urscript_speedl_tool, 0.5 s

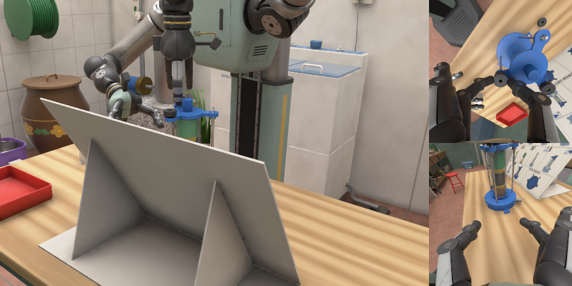R -179 344 1019, 57 35 -74, -79 0 -61, 70, tips 0 -45 145, 23 101 130, 0 43 147, -23 102 129. L -77 229 907, 1 100 0, 4 0 -100, 21, tips 0 20 144, 23 -91 139, 0 -18 145, -23 -90 139. Camera 438, 1 35 94, 100 -2 0

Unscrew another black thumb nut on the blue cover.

speedl(in_tool([0.000, 0.000, 0.000, 0.00, 0.00, 0.00]), a=5) # right
rq_move(113) # right
set_thumb([0.000, 0.000, 0.000]) # right
set_index([0.000, 0.000, 0.000]) # right
set_middle([0.000, 0.000, 0.000]) # right
set_ring([0.000, 0.000, 0.000]) # right
speedl(in_tool([0.000, 0.000, 0.000, 0.00, 0.00, -2.07]), a=5) # left
rq_move(244) # left
set_thumb([0.000, -0.002, 0.000]) # left
set_index([0.000, 0.004, 0.003]) # left
set_middle([0.000, 0.003, 0.000]) # left
set_ring([0.000, 0.015, 0.008]) # left
